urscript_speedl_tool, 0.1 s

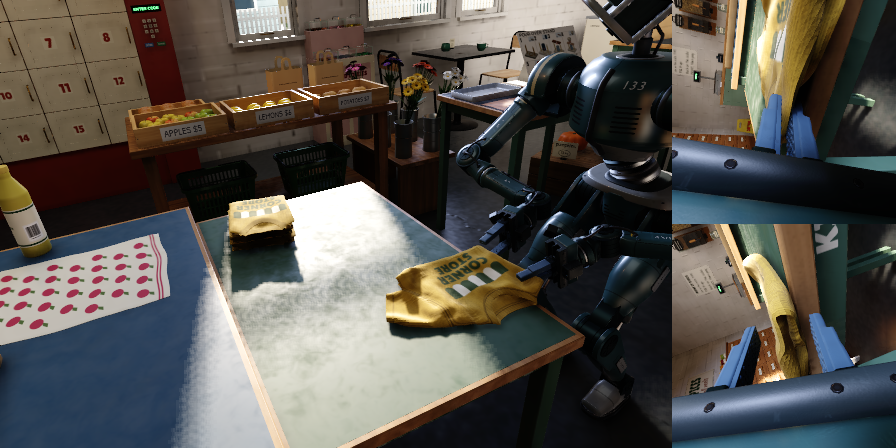R 335 595 932, -79 25 -56, 24 97 10, 50. L 376 594 800, -93 25 -25, 23 97 10, 7. Base. Camera 618, -3 47 88, 100 7 0

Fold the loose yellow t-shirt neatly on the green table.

speedl(in_tool([-0.013, 0.012, -0.053, 0.00, 0.00, 0.00]), a=5) # right
rq_move(139) # right
speedl(in_tool([0.000, 0.000, 0.000, 0.00, 0.00, 0.00]), a=5) # left
rq_move(246) # left
set_base([0.000, 0.000, 0.00])
